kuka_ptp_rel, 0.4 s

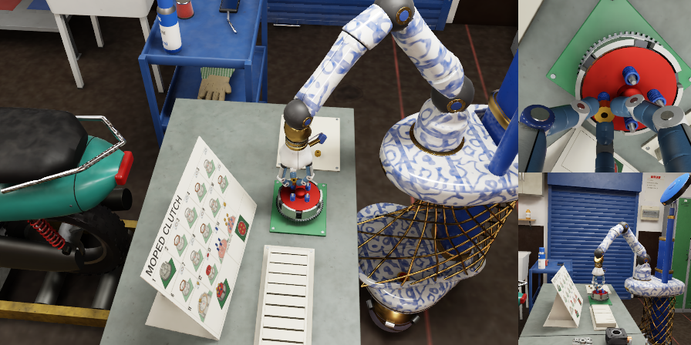R joints 11 34 28 104 -21 47 -59, 512 85 105, 0 0 -100, 7 100 0, 14, tips 0 -15 146, 13 8 146, -13 8 146. Torso joints 507. Base. Camera 736 972 1212, -9 -64 -76, -99 15 -1

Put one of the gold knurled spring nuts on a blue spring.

PTP_REL {A1 -9.58, A2 -1.75, A3 -12.40, A4 -0.28, A5 9.21, A6 -0.86, A7 43.44}
GRIP(0.0)
